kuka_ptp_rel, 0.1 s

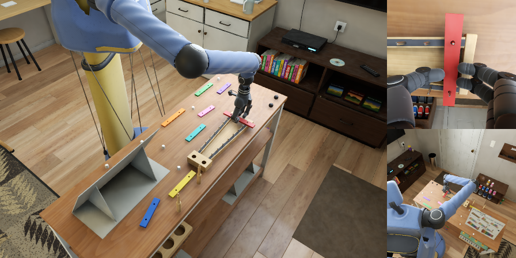R joints 80 39 -108 96 -67 -11 83, 736 -234 45, 0 -1 -100, 45 89 -1, 21, tips 0 -24 159, 15 20 160, -15 20 160. Torso joints 862. Base. Camera 700 -1465 1131, -13 71 -70, 98 18 1

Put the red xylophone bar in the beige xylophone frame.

PTP_REL {A1 0.24, A2 0.19, A3 0.16, A4 0.42, A5 -0.33, A6 0.07, A7 0.24}
GRIP(30.5)
SET_thumb({thumb_x 0.0, thumb_y -1.1, thumb_z 0.0})
SET_index({index_x 0.0, index_y 1.9, index_z 0.0})
SET_middle({middle_x 0.0, middle_y 1.4, middle_z 0.0})
